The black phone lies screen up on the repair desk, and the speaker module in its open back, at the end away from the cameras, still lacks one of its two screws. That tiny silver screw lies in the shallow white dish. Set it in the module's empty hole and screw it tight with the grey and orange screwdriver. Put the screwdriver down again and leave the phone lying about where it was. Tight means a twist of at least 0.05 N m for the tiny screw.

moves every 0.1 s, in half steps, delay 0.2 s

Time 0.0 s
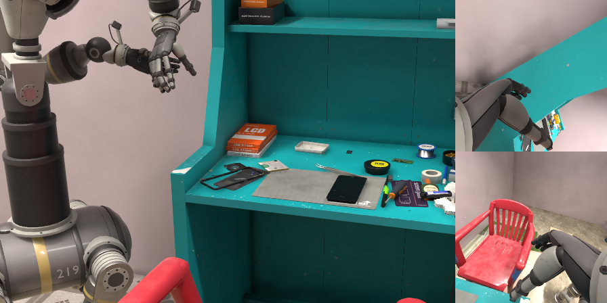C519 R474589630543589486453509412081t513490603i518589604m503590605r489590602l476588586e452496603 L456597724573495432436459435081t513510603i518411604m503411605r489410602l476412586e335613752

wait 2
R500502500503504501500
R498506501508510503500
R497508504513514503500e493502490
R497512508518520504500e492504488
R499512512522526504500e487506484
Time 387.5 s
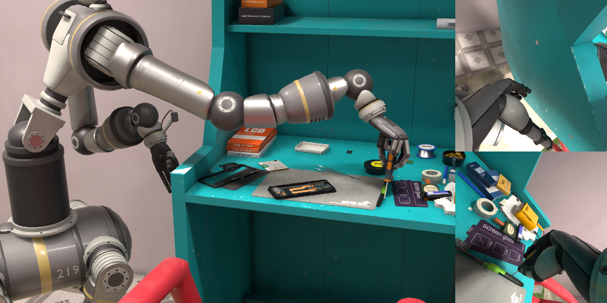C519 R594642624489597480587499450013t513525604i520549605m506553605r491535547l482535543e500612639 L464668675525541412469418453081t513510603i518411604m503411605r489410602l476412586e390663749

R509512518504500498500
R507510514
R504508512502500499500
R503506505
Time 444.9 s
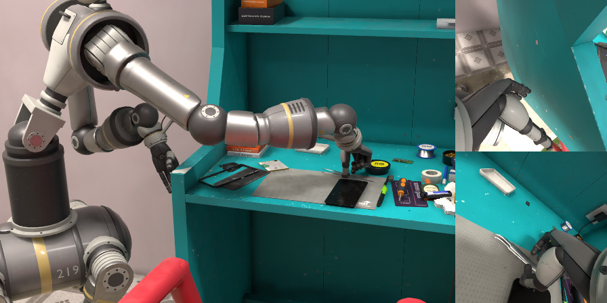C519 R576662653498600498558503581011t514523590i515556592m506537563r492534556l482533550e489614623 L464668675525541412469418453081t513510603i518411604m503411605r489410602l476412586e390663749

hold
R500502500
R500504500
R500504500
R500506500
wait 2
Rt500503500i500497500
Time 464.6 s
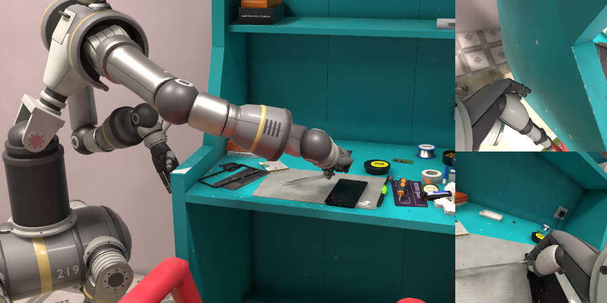C519 R561652637495590543572473564000t511535604i515542605m505537552r492536547l481535542e474594600 L464668675525541412469418453081t513510603i518411604m503411605r489410602l476412586e390663749

R544504547486490521500
R542504543488492520500
R537504537490492516500
R525502527493494513500
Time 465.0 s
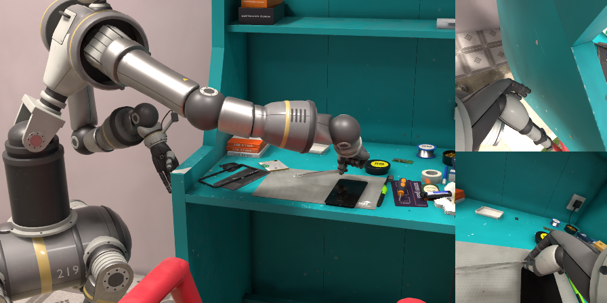C519 R571654648476591533570493571000t511535604i514542605m505537552r492536547l481535542e492603620 L464668675525541412469418453081t513510603i518411604m503411605r489410602l476412586e390663749

R515500517495496507500
Rt509521490
hold
hold
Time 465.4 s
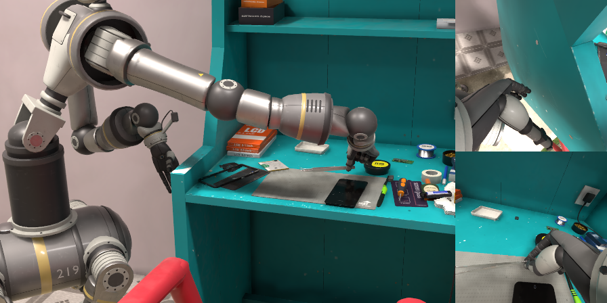C519 R575654652469591529568500574000t511535604i514542605m505537552r492536547l481535542e499602631 L464668675525541412469418453081t513510603i518411604m503411605r489410602l476412586e390663749

hold
R500500500500504500500
R502502499498506501500
R504504498499510503500
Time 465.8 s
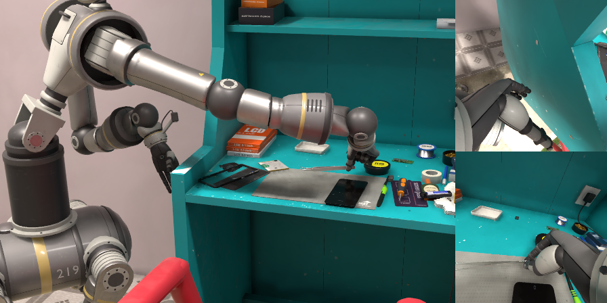C519 R575654652469591529568500573000t511535604i514542605m505537552r492536547l481535542e499602631 L464668675525541412469418453081t513510603i518411604m503411605r489410602l476412586e390663749

R504506500500512504500
R504506498498516505500
R504506498497516504500
R503506496497516504500
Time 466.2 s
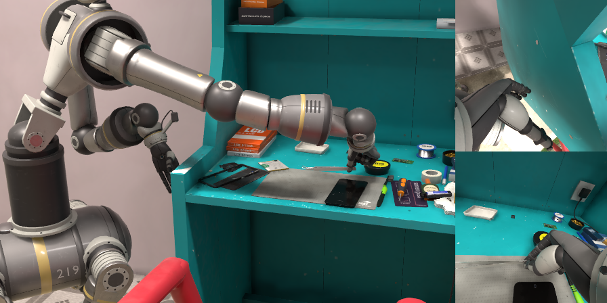C519 R576655652469590530574502568000t512535604i514542605m505537552r492536547l481535542e498603629 L464668675525541412469418453081t513510603i518411604m503411605r489410602l476412586e390663749

R503506496498518505500
R505506497498518505500
R505506497497516504500
R504506498497516504500t509521490
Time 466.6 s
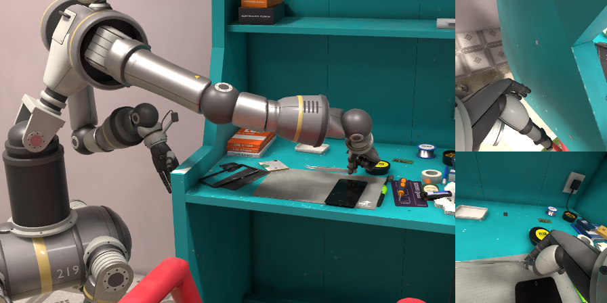C519 R576656651470590533582506557000t512535604i514542605m505537552r492536547l481535542e496603626 L464668675525541412469418453081t513510603i518411604m503411605r489410602l476412586e390663749

R503506496497514504500
R503504496497510504500
R502502499499508503500
hold
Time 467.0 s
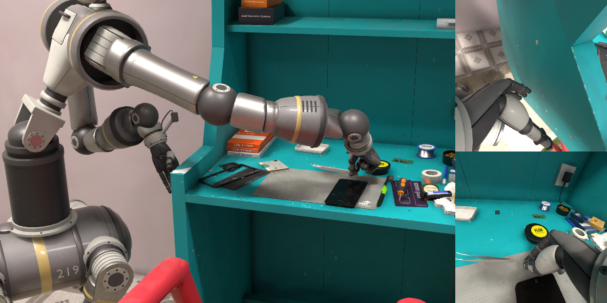C519 R577657651471589534587510548000t513535604i514542605m505537552r492536547l481535542e495603624 L464668675525541412469418453081t513510603i518411604m503411605r489410602l476412586e390663749

hold
hold
Rt504519491i504481491
Rt503514494i503486494
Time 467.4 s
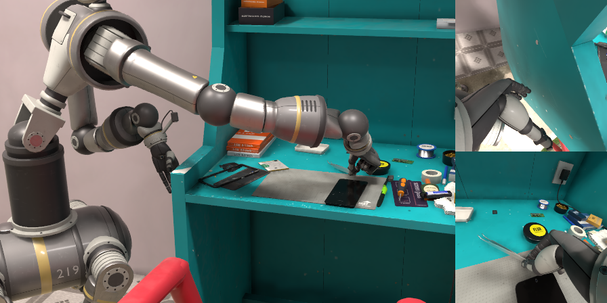C519 R577658651471589535588511546000t516535604i514542605m505537552r492536547l481535542e494603623 L464668675525541412469418453081t513510603i518411604m503411605r489410602l476412586e390663749

R501502502t501511496i502489496
Rt499508497i502491496
Rt498506498i502492497
Rt498505498i501493497m500500501l501500501
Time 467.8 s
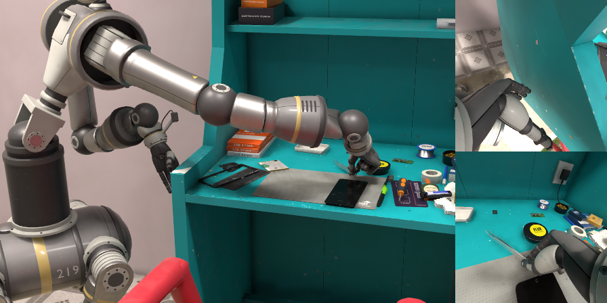C519 R578658651471589535588511546000t517534604i514543605m505537552r492536547l481535542e494603623 L464668675525541412469418453081t513510603i518411604m503411605r489410602l476412586e390663749

Rt498504499i500493498m500500502r500499501l501499502
Ri500494498m500500503r500499502
Rt498504499m500500503r500499503l500499502
hold
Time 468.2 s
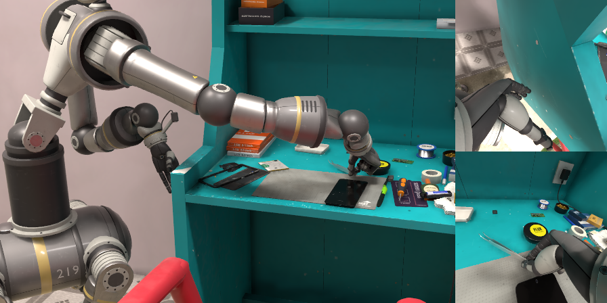C519 R578658651471589535588511546000t515533605i514543605m505537554r492536548l482535544e494603623 L464668675525541412469418453081t513510603i518411604m503411605r489410602l476412586e390663749

Ri501495499m500499502l500500502
R500500500500498500500t499504499m500499502r500499501
R500500500502496499500r500499501
R498498501503492496500
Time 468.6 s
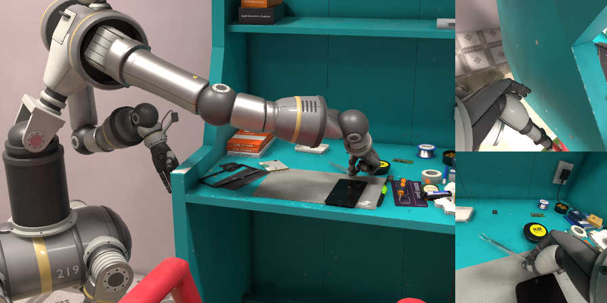C519 R578658651471589535588511546000t515533605i514543605m505537557r492535550l482534546e494603624 L464668675525541412469418453081t513510603i518411604m503411605r489410602l476412586e390663749

R498496501504490494500i500497499m500500501r500500501
R498496501505488493500l500499501
R498496501506488495500
R498496501506488495500t498505498
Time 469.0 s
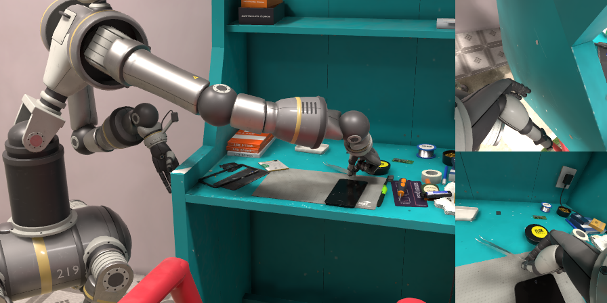C519 R577657651472589535586507551000t514532605i514542605m505536558r492534551l482534546e495603624 L464668675525541412469418453081t513510603i518411604m503411605r489410602l476412586e390663749

R496496502505488493500
R496500502505486493500
R498502501506486495500
R498502501506488495500
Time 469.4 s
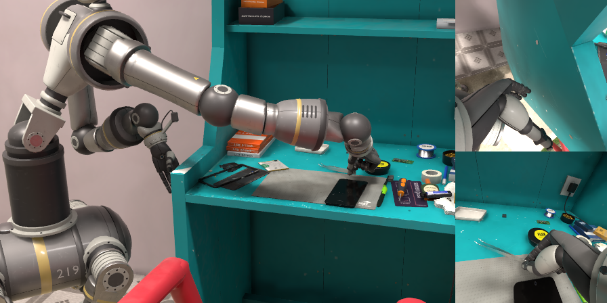C519 R577657651473589536580500559000t514532605i514542605m505536558r492534552l482533547e495604625 L464668675525541412469418453081t513510603i518411604m503411605r489410602l476412586e390663749

R498500501505488493500
R497502499505488493500
R496502502506486495500
R498502501506488495500
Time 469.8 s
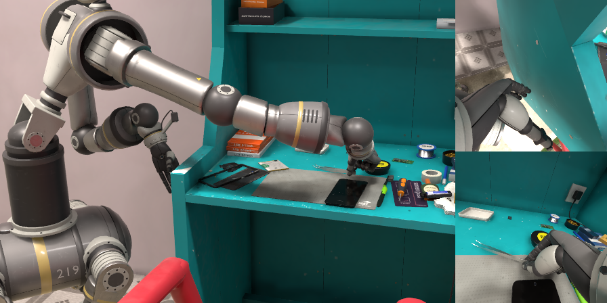C519 R576657651474589537574493567000t513532605i514542605m505536558r492534552l482533547e497605629 L464668675525541412469418453081t513510603i518411604m503411605r489410602l476412586e390663749

R498500501505490493500
R497502499504492495500
R498500501503494496500
hold
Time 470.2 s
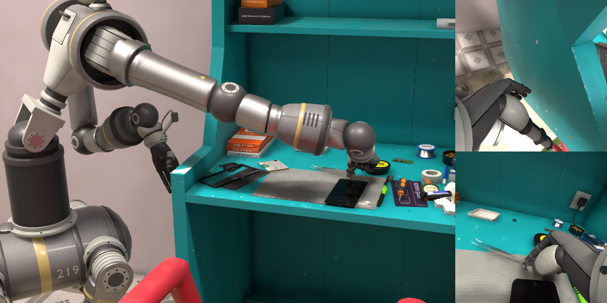C519 R576657651475589539568487573000t513532605i514542605m505536558r492534552l482533547e500605634 L464668675525541412469418453081t513510603i518411604m503411605r489410602l476412586e390663749

R499500498
hold
hold
R500500500498500501500
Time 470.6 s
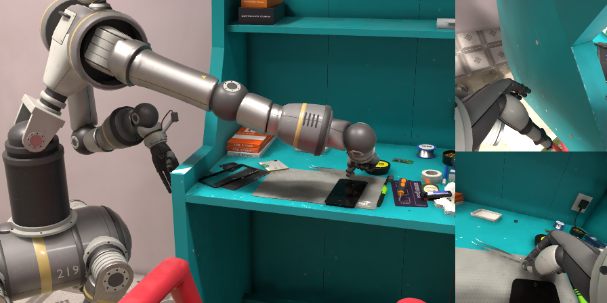C519 R576657652475589539566486574000t513532605i514542605m505536558r492534552l482533547e501604636 L464668675525541412469418453081t513510603i518411604m503411605r489410602l476412586e390663749

R500502500496500502500
R500502500495500503500
R499502503493502504500
R499502503491502505500
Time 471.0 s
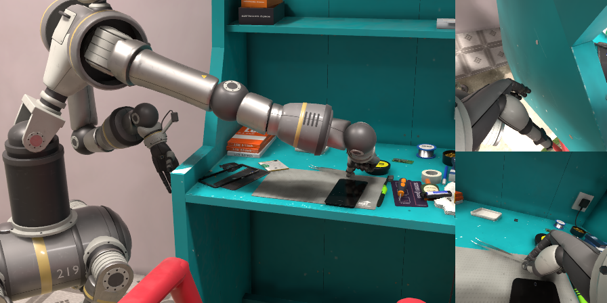C519 R576658652474589538566488574000t513532605i514542605m505536558r492534552l482533547e501604636 L464668675525541412469418453081t513510603i518411604m503411605r489410602l476412586e390663749

R500504500491502505500
R502504504493502504500
R501504502493500504500
R500502500495500503500
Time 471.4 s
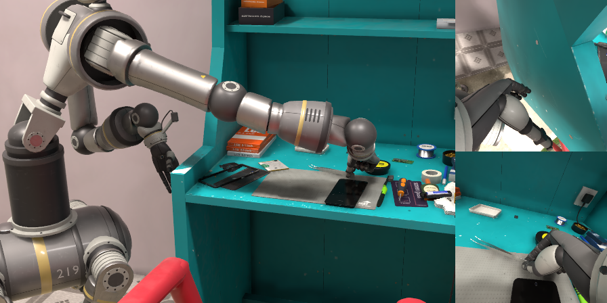C519 R576658652472590532568495573000t513532605i514542605m505536558r492534552l482533547e500604634 L464668675525541412469418453081t513510603i518411604m503411605r489410602l476412586e390663749

R499502503496500502500
hold
R500500500
hold
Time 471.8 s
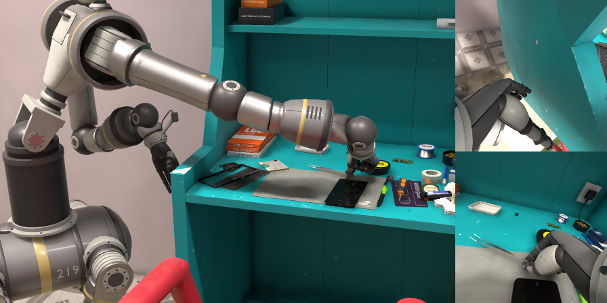C519 R575659652470591529568498573000t513532605i514542605m505536558r492534552l482533547e500604634 L464668675525541412469418453081t513510603i518411604m503411605r489410602l476412586e390663749

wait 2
R500502500
hold
Rt499503499
Rt499501500i500499500
Rt500499500i500501500
hold
Rt500498500
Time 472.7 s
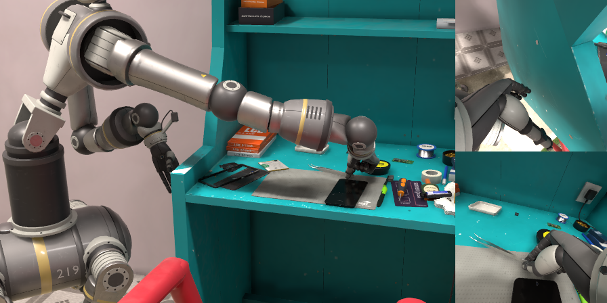C519 R575659652470591529568498573000t513532605i514543605m505536558r492534552l482533547e501604635 L464668675525541412469418453081t513510603i518411604m503411605r489410602l476412586e390663749

R500502500i500501500
Rt500496500i500502500
Rt499493500i499504500
hold
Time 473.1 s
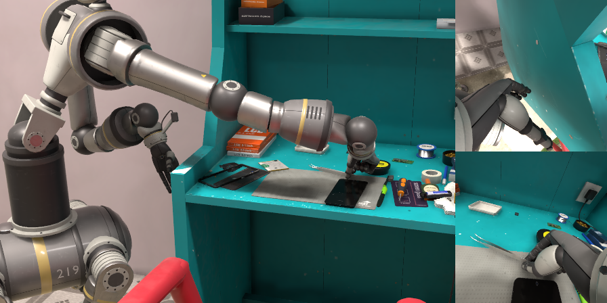C519 R576659652470591529568498573000t514532604i514544606m505536558r492534552l482533547e501604635 L464668675525541412469418453081t513510603i518411604m503411605r489410602l476412586e390663749

Rt499492501i499502501
Rt499492501i499503501m500500501r500500501l500500501
Rt499492501i499505500m500500502r500500502
Rt499493500m500500503l500500501
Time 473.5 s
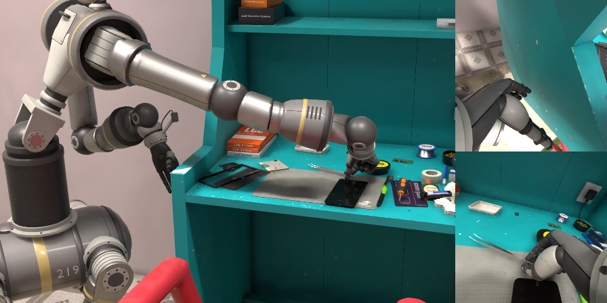C519 R575659652470591529568498574002t514528604i513547606m505536558r492534552l482533547e501604635 L464668675525541412469418453081t513510603i518411604m503411605r489410602l476412586e390663749

Ri499506499m500500502r500500502l501500501
Rt498494500i500503499m500500502r500499502l501500502
Rt498493501i500503500r500500501
Rr500500501
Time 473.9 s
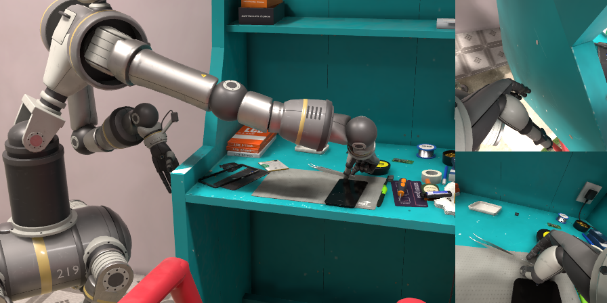C519 R576659652470591529568498574009t513523604i513552605m505536561r492534554l482533549e501604635 L464668675525541412469418453081t513510603i518411604m503411605r489410602l476412586e390663749

hold
hold
R500498500t498496500
R500492500t498497500
R500484500
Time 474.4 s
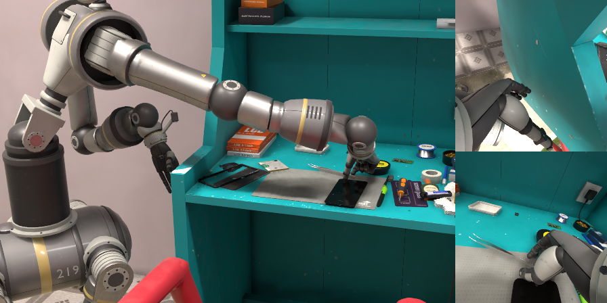C519 R576659652470591529568498573013t513520604i513554605m505536562r492534555l482533550e501604635 L464668675525541412469418453081t513510603i518411604m503411605r489410602l476412586e390663749

R499476498t500502500i500501500
R499470498t501503500i500500499
R499468498t501505499i500497499
R492464493500502500500t501503500i500499500
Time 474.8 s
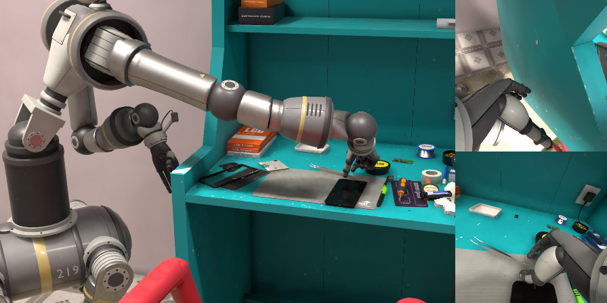C519 R575655652470591529568498573015t511518604i513554605m505536562r492534555l482533550e499602631 L464668675525541412469418453081t513510603i518411604m503411605r489410602l476412586e390663749

R485460488502504499500t501501500i500503500
R476456479503506496500t500495501i499510501
R468452473504506495500t500499500i499505500
R463450467504506495500t500496500i500505500
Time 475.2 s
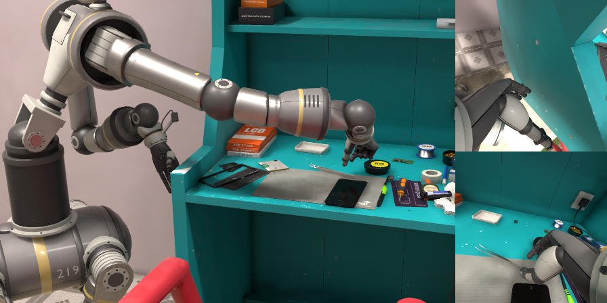C519 R574648650471591530569498572011t512521604i513554605m505536562r492534555l482533550e496600624 L464668675525541412469418453081t513510603i518411604m503411605r489410602l476412586e390663749

R459452465504506494500t500499500i500501500
R454456458504508494500t500496500i500504500
R448458450504508494500t500499500i500502500
R444458448505508493500t500496500i500504500
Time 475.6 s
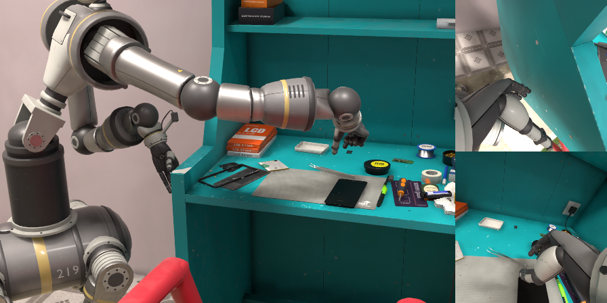C519 R566637644477591533572493569018t512518604i513560605m505536562r492534555l482533550e484595609 L464668675525541412469418453081t513510603i518411604m503411605r489410602l476412586e390663749

R443460446505510493500t500499500i500501500
R445462445505510493500t500495500i500504500
R444462443505510493500t500499500i500501500
R444462443505510493500t500495500i500504500e435432479
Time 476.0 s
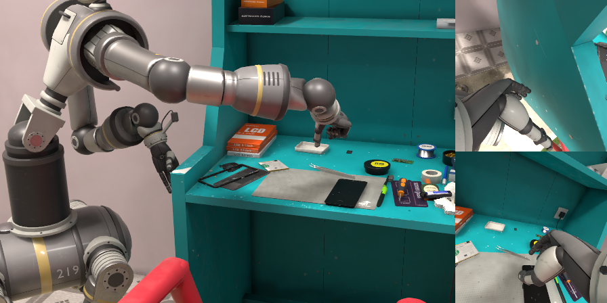C519 R555628633484591537576487564022t512515605i513564605m505536562r492534555l482533550e469579596 L464668675525541412469418453081t513510603i518411604m503411605r489410602l476412586e390663749

R445460445505510493500t500499500i500501500e433448483
R443462446505508493500t501495500i500504500
R443464446504508495500t501499500i500501500
R447462449504508494500t500496500i500504500
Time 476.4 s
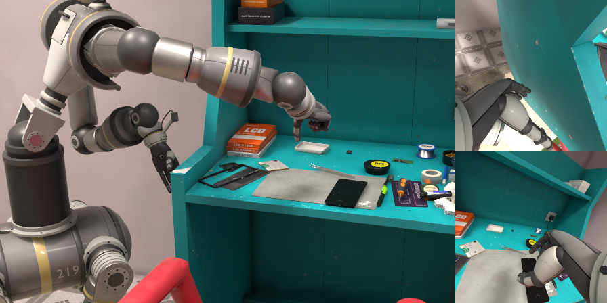C519 R541618620494591542580479556027t512512605i513567605m505536562r492534555l482533550e451561591 L463668675525541412469418453081t513510603i518411604m503411605r489410602l476412586e390663749

R451466453504508494500t500494500i500507500
R464476465504506495500t500490500i500510500
R477486478503504496500t500489500i500511500
R490494489t500488500i500511500
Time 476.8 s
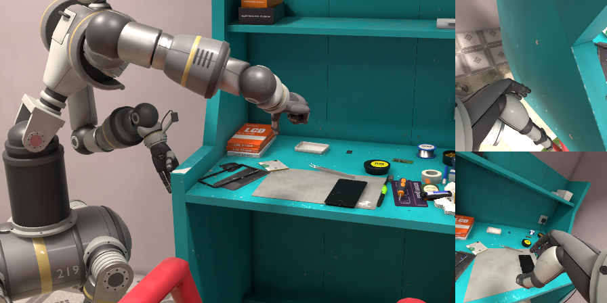C519 R531611610500590544582475551033t513508605i513571605m505536562r492534555l482533550e441556590 L463668675525541412469418453081t513510603i518411604m503411605r489410602l476412586e390663749

Rt500489499i500510499
Rt500492498i500507498
hold
hold
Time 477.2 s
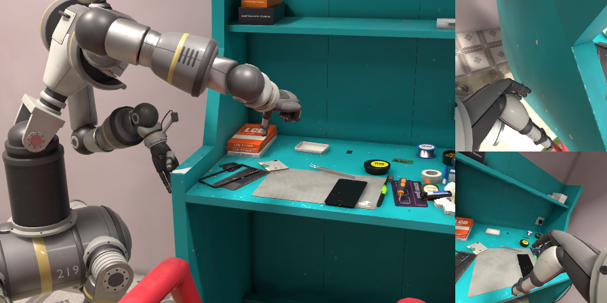C519 R528609607503589545583473549054t512494605i512585605m505536562r492534555l482533550e437555590 L464668675525541412469418453081t513510603i518411604m503411605r489410602l476412586e390663749

hold
R500500500t500499500
hold
hold
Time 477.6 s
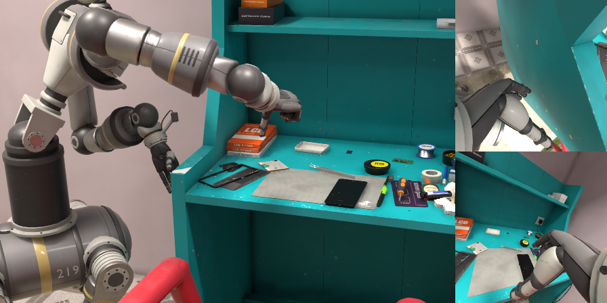C519 R528610607502589545583473549058t513490603i513585605m505536562r492534555l482533550e438555590 L464668675525541412469418453081t513510603i518411604m503411605r489410602l476412586e390663749

hold
hold
hold
hold
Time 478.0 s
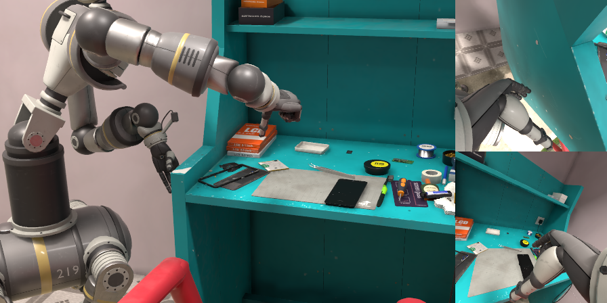C519 R528610607502589545583473549059t513489603i513585605m505536562r492534555l482533550e438555590 L464668675525541412469418453081t513510603i518411604m503411605r489410602l476412586e390663749

hold
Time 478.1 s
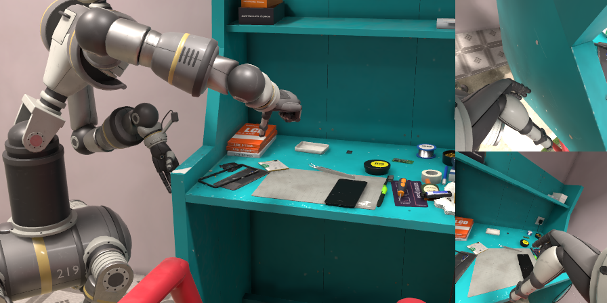C519 R528610607502589545583473549059t513489603i513585605m505536562r492534555l482533550e438555590 L464668675525541412469418453081t513510603i518411604m503411605r489410602l476412586e390663749

hold
hold
hold
hold
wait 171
done
